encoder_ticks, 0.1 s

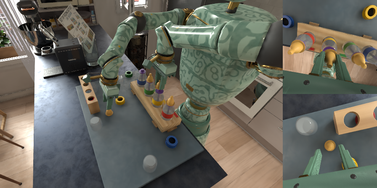R joints 102 5 -109 58 -108 84 -151, 615 -42 82, 19 -1 -98, 0 -100 1, 42. L joints 125 17 -110 109 139 -86 108, 395 36 174, 0 0 -100, 0 -100 0, 25. Torso joints 348. Base. Camera 696 418 572, -35 -63 -69, -89 46 3
3213,2102,805,2707,816,3007,326,42,3475,2245,799,3285,3627,1067,3274,25,348,0,0,2048

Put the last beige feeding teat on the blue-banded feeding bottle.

3192,2099,806,2695,816,2992,327,42,3472,2247,797,3292,3620,1072,3277,13,348,0,0,2048
